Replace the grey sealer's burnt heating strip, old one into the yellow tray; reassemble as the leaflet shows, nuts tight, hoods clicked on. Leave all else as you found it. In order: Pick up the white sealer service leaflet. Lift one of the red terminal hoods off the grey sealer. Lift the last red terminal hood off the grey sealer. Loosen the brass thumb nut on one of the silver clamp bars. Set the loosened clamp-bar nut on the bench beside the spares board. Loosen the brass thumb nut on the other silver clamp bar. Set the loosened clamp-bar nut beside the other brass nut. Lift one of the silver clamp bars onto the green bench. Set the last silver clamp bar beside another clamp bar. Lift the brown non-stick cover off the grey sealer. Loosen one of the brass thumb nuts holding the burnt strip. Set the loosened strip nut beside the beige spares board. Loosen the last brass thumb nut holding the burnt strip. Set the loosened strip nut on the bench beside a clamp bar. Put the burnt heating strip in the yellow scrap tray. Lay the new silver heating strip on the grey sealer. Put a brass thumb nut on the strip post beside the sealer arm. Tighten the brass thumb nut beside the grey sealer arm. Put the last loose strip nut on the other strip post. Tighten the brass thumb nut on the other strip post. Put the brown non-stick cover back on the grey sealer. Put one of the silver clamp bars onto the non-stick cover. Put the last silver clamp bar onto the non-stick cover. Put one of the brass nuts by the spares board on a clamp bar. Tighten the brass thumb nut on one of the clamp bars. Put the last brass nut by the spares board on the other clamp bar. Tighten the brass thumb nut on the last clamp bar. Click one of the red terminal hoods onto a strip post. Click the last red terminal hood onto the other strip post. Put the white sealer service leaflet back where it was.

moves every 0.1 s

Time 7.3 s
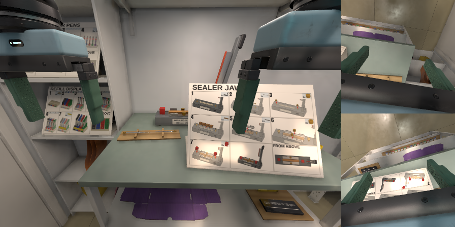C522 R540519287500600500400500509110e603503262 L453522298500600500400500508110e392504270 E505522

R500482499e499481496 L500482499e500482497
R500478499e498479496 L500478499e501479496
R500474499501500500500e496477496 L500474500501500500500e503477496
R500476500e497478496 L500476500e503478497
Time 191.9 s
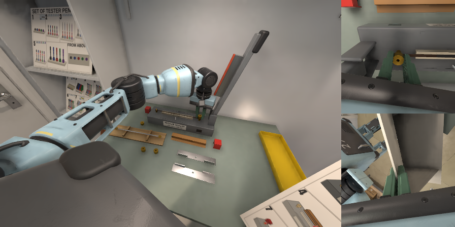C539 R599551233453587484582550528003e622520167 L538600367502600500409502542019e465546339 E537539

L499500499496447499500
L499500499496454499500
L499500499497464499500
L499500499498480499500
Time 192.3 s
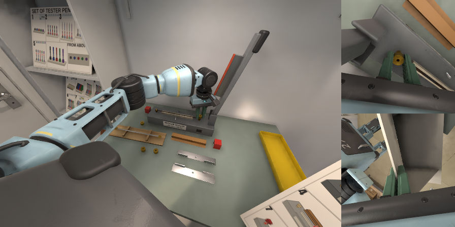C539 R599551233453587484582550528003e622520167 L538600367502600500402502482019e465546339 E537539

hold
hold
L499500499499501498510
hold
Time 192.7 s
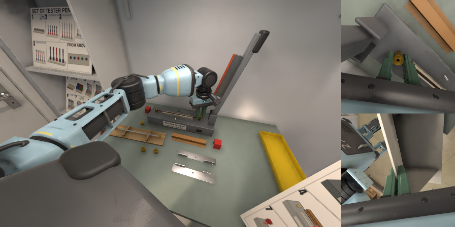C539 R599551233453587484582550528003e622520167 L538600367503600499402502480026e465546339 E537539

hold
L500500500500500499500
L501500500500502500500
L501500500501514500500e502496500
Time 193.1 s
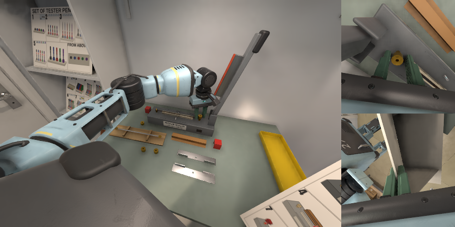C539 R599551233453587484582550528003e622520167 L538600367503600499401503483029e465546339 E537539

L500500500502528499500
L500499500502541499500
L500500500502550500500
L500500500503553499500e500498500
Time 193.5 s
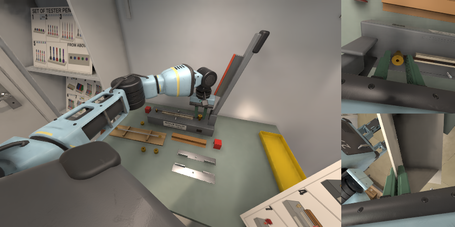C539 R599551233453587484582550528003e623520167 L538600367504600499411504546029e465546339 E537539

L500501500503554499500
L500500500503555499500
L500501499503555500500
L500499501503555499500e498498500
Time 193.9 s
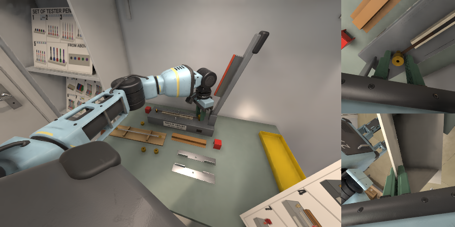C539 R599551233453587484582550528003e623520167 L538601367504600499473502596029e465547339 E537539

L500500500503554499500
L500500500503554499500
L500500500503555499500e500499500
L500500500503555499500
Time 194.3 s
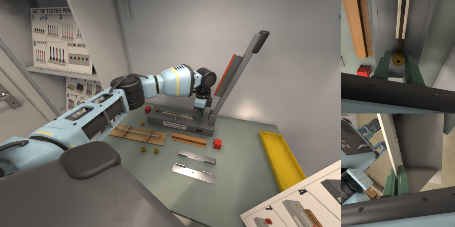C539 R599551233453587484582550528003e623520167 L538601367504600499552499585029e464546339 E537539

L500499500503555499500
L500500500503555500500
L500500500504554499500e501497501
L500500500503554499500
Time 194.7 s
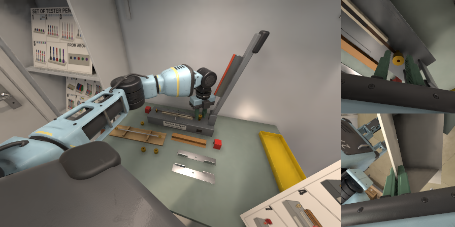C539 R599551233453587484582550528003e622520167 L538601367504600499598496520029e464546339 E537539

L499500500503554499500
L500501500503554499500
L500500500503553499500e500498500
L500499500503545499500
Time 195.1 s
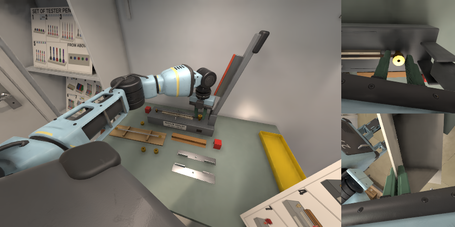C539 R599551233453587484582550528003e623520167 L538601367504600499583496444029e464546339 E537539

L500499500502535499500
L499501500501520500500
hold
hold
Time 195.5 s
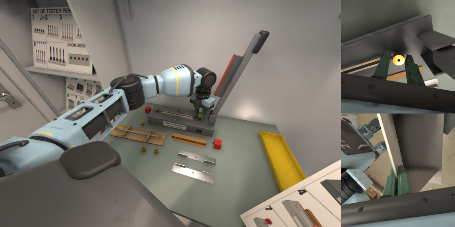C539 R599551233453587484582550528003e623520167 L538601367504600499566496425029e464546339 E537539

L500500500500500500470
hold
hold
hold
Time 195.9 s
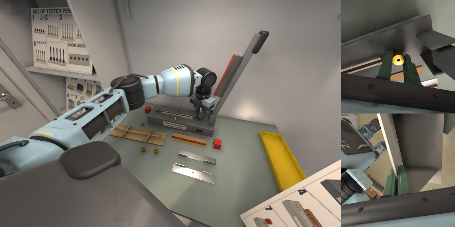C539 R599551233453587484582550528003e622520167 L538601367504600499566497425021e464546339 E537539

L500500500500497500500
L500500500499486500500
L500500500498473500500
L500500500497459500500e499498500
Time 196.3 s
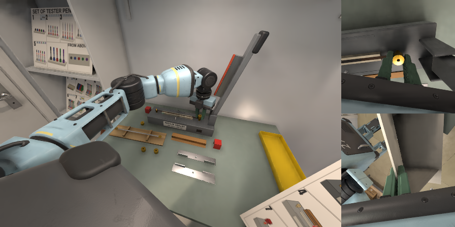C539 R599551233453587484582550528003e622520167 L538601367503600500585497447021e465546339 E537539

L500500500496450500500
L500500501496446499500
L500500501496445499500
L499500501497445499500e497499501
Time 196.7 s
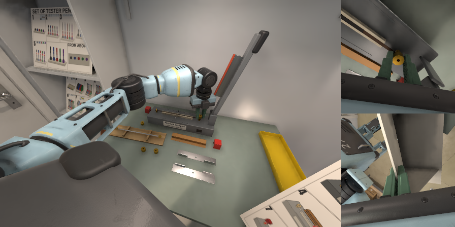C539 R599551233453587484582550528003e622520167 L538601367503600499597497524021e465546339 E537539

L499500501497446499500
L499500501497445500500
L499500501497445500500
L499500500498445501500e498498500
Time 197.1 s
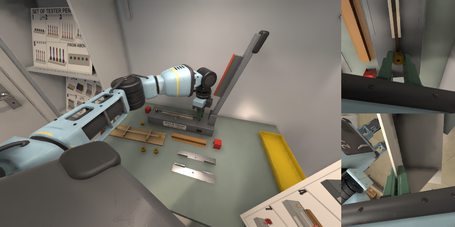C539 R599551233453587484582550528003e622520167 L538601367504600499548499588020e465546339 E537539

L499500500497445501500
L498500500497446501500
L498500500497445501500e500499500
L498500500496445501500
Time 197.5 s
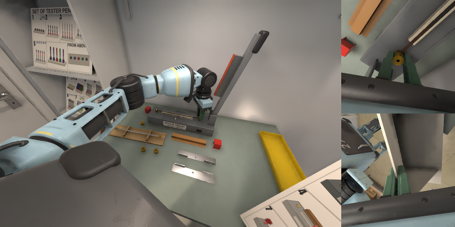C539 R599551233453587484582550528003e622520167 L538601367504600500469501595020e464546339 E537539

L499500500496445501500
L499500500496445501500e500499499
L499500500495445500500
L499500499495445499500
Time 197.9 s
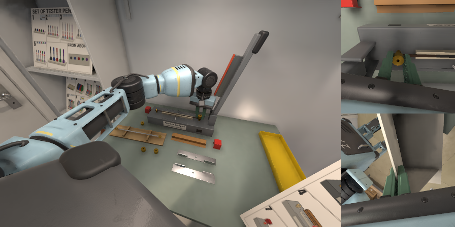C539 R599551233453587484582550528003e622520167 L538601367503600500409503542021e465546339 E537539

L499500500496446499500
L499500500497455499500e498499501
L499500500497465499500
L499500500498480499500
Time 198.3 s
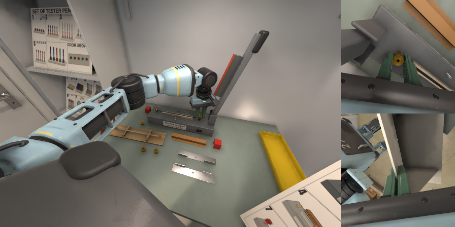C539 R599551233453587484582550528003e622520167 L538601367503600499402503482020e465546339 E537539

hold
hold
hold
L499500500500500499510
L499500500500500499508
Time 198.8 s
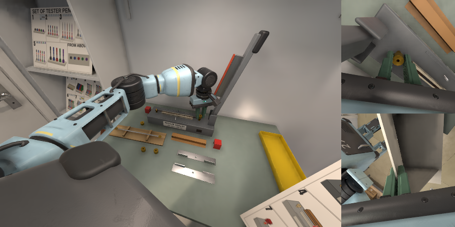C539 R599551233453587484582550528003e622520167 L538601367503600499402503479023e465546339 E537539

hold
hold
L501500499500508500500
L501500499501521500500
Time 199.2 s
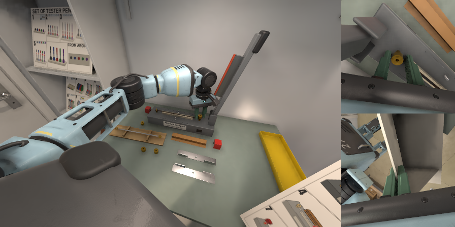C539 R599551233453587484582550528003e623520167 L538601367503600499401503484028e465546339 E537539

L500500500502535499500
L499500500502546499500e498498500
L500500500503552499500
L501499500503555499500
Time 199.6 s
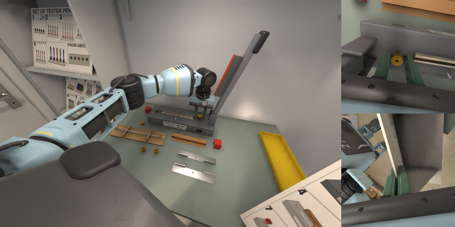C539 R599551233453587484582550528003e623520167 L538601367504600499411504546028e464546339 E537539

L500501500503554500500
L500500500503554499500e501498501
L500500500503555499500
L500499500503555499500
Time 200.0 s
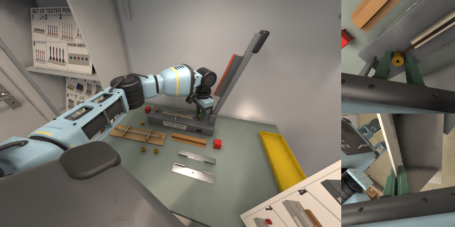C539 R599551233453587484582550528003e622520167 L538600367504600499473502596028e464546339 E537539

L500500500503555500500
L500500500503554500500e500498499
L500500500503555499500
L500500500503555499500
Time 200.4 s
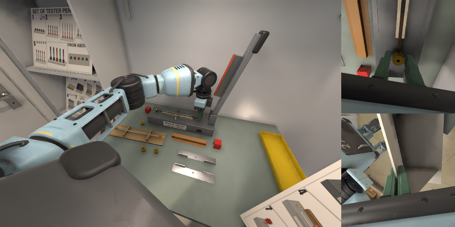C539 R599551233453587484582550528003e622520167 L538600367504600499553499585028e465546339 E537539

L499501500503554499500e500499501
L500500500503554499500
L500499500503554499500
L500500500503555499500
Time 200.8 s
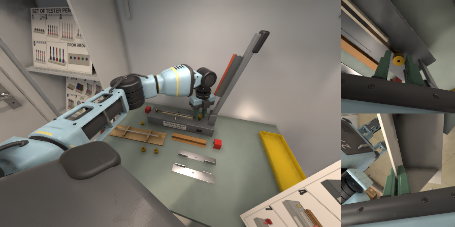C539 R599551233453587484582550528003e622520167 L538601367504600499598496520028e464546339 E537539

L500500500503555499500e500498500
L500501500503554499500
L500500500503549499500
L500500500502540500500
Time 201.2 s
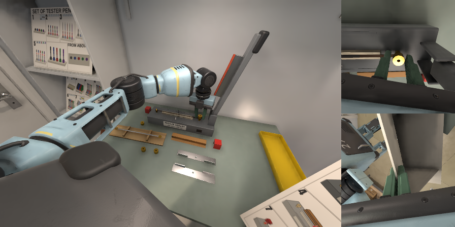C539 R599551233453587484582550528003e622520167 L538601367504600499583496444028e464546339 E537539

L500499500502527500500
L500500500501513500500
hold
hold
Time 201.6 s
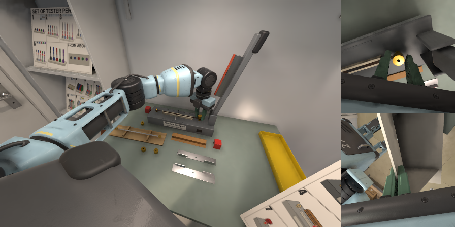C539 R599551233453587484582550528003e623520167 L538601367504600499566497425028e465546339 E537539

L500500500500499500471
hold
hold
hold
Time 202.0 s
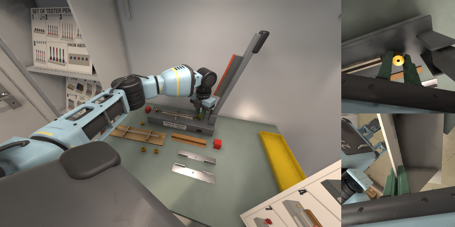C539 R599551233453587484582550528003e622520167 L538601367503600499566497425021e465547339 E537539

L499500500499493500500e499496500
L499500500499480500500
L500500500498465500500
L500499500497453499500
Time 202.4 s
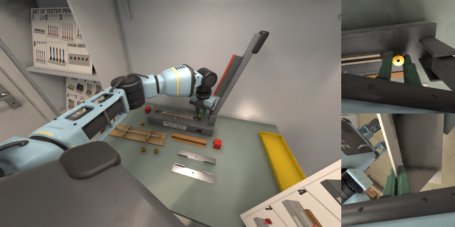C539 R599551233453587484582550528003e622520167 L538601367503600500585497447021e465546339 E537539

L500499500497448499500
L499499500496446499500e498498501
L499499500496445499500
L499499500497445500500
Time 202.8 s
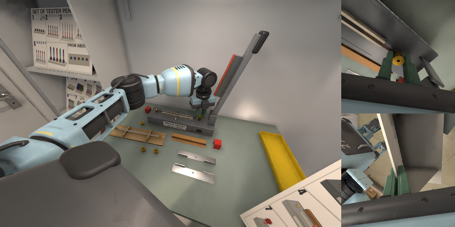C539 R599551233453587484582550528003e622520167 L538601367504600498597497525021e465546339 E537539

L499499500498446500500
L499499500498446500500e498498501
L499499500497446500500
L499499500497445501500
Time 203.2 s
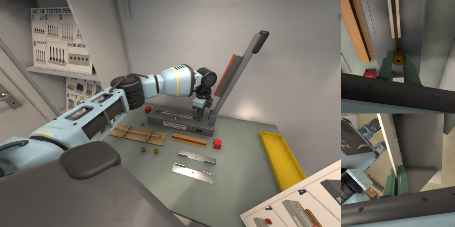C539 R599551233453587484582550528003e622520167 L538601367504600499549499587020e464546339 E537539

L499499500497445501500
L499499500497445501500e500498500
L499499500497445500500
L500499500496446500500
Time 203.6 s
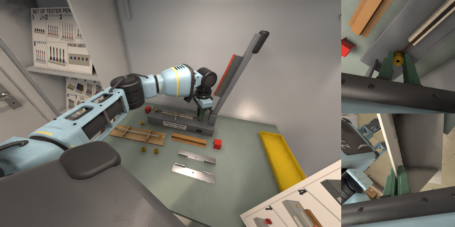C539 R599551233453587484582550528003e622520167 L538601367504600500469501595019e464546339 E537539

L500499500496445500500e501499500
L500499500496445500500
L500499500496445499500
L499499500496446499500e500499501
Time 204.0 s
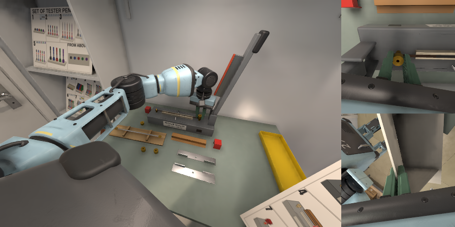C539 R599551233453587484582550528003e622520167 L538600367502600500409502542019e465546339 E537539

L499499500496451499500
L499498500497459499500
L499498500498472499500
L499498500499487499500
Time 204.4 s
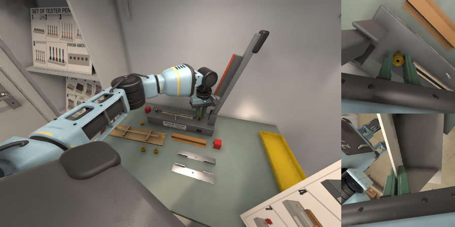C539 R599551233453587484582550528003e622520167 L538600367502600499402502482019e465546339 E537539

hold
hold
L499497500
L499496500
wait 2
L499496500500501499510
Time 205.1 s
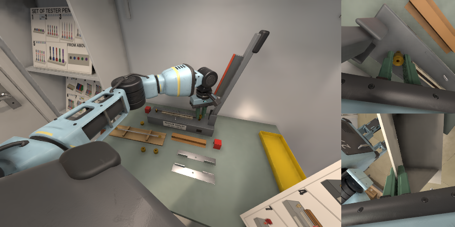C539 R599551233453587484582550528003e622520167 L538600367502600499402502479021e465546339 E537539

hold
hold
L500501500500500499500
L501501500500507499500
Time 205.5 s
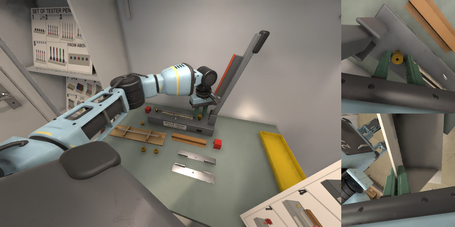C539 R599551233453587484582550528003e622520167 L538599367504600499402503481029e464545339 E537539

L500500500501521500500
L500500500502535500500e499497499
L500500500502546499500
L500500500503552499500
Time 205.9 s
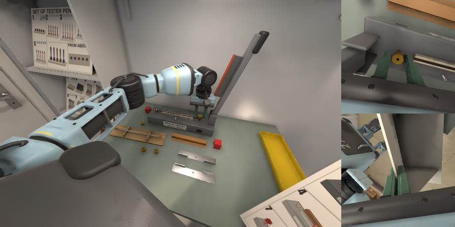C539 R599551233453587484582550528003e623520167 L538600367504600499407504537029e465545339 E537539

L500501500503555500500
L500500500503554500500e500498500
L500500500503555499500
L499500500503554499500
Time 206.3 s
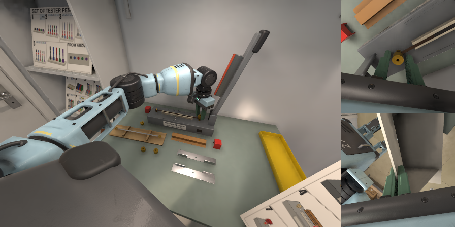C539 R599551233453587484582550528003e622520167 L538599367504600499464502593029e464545339 E537539

L500500500503555499500e500499500
L500500500503554500500
L500500500503554500500
L500501500503555499500
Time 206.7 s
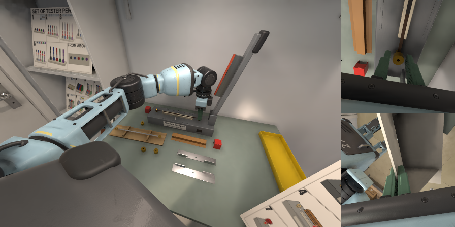C539 R599551233453587484582550528003e622520167 L538600367504600499543499590029e464546339 E537539

L500500500503555499500e499498500
L500500500503554499500
L500500500503554499500
L500501500503555500500
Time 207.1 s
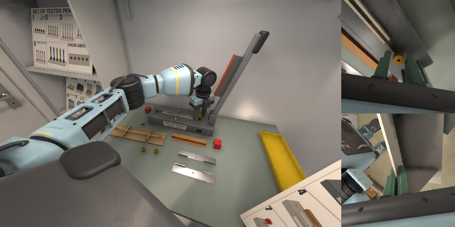C539 R599551233453587484582550528003e623520167 L538600367504600499595496530029e464546339 E537539

L500500500503554499500e500498500
L500500500503554499500
L499499500503554499500
L500501499503550499500
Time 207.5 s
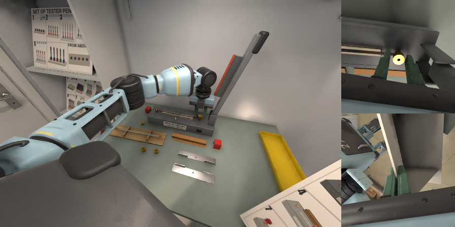C539 R599551233453587484582550528003e623520167 L538600367504600498587496451029e464546339 E537539

L500500500503542499500e500498501
L500501501502527500500
L500501500501512500500
L500503499500503500500
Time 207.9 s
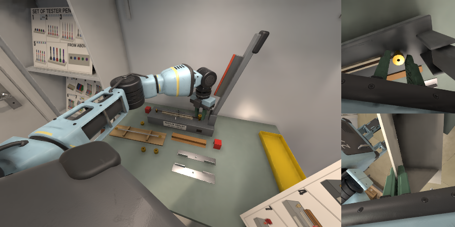C539 R599551233453587484582550528003e623520167 L538601367504600499566497425029e464546339 E537539

hold
hold
L500499500500500500470
hold
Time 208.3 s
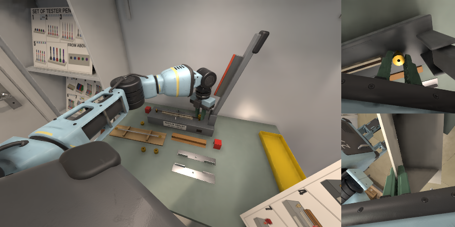C539 R599551233453587484582550528003e623520167 L538601367504600499566497425021e464546339 E537539

hold
hold
L500500501499497500500
L500500501499486500500
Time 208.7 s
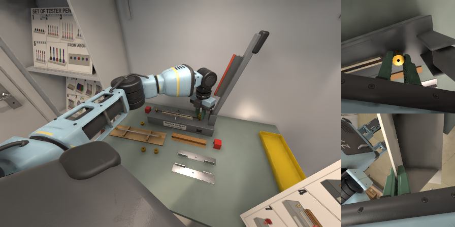C539 R599551233453587484582550528003e623520167 L538601367503600499569497428021e465546339 E537539

L500500501498473500500
L500499501497459499500
L500499501497450499500e498498501
L500499501496445499500
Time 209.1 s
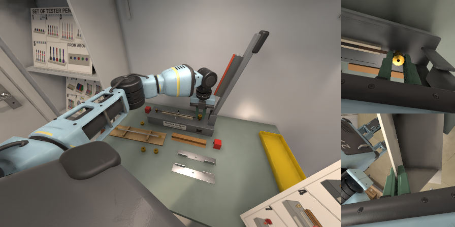C539 R599551233453587484582550528003e622520167 L538601367503600500598497483021e465546339 E537539

L500499501496445499500
L499499501497445499500
L499499501497445500500e497498500
L499499501497445500500
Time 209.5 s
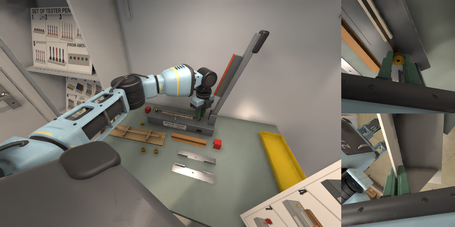C539 R599551233453587484582550528003e622520167 L538601367503600499580498560021e465546339 E537539

L499499501497445500500
L498499501497444500500
L498499501497444501500e499498500
L498499500497445501500
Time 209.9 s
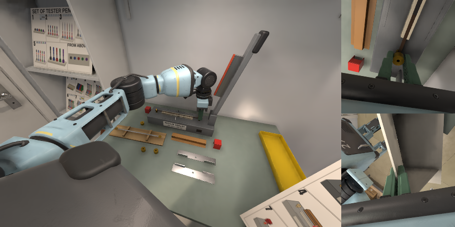C539 R599551233453587484582550528003e622520167 L538601367504600499510500600020e464546339 E537539

L498499500497445501500
L498499500496445501500e501498500
L498498500496445501500
L499498500496445501500
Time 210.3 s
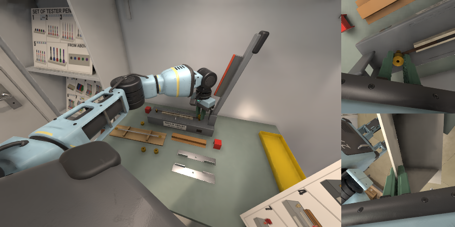C539 R599551233453587484582550528003e622520167 L538601367503600500434502575019e464546339 E537539

L499498500496445500500
L499498500495445500500e500498500
L499498500495447499500
L499498500497454499500
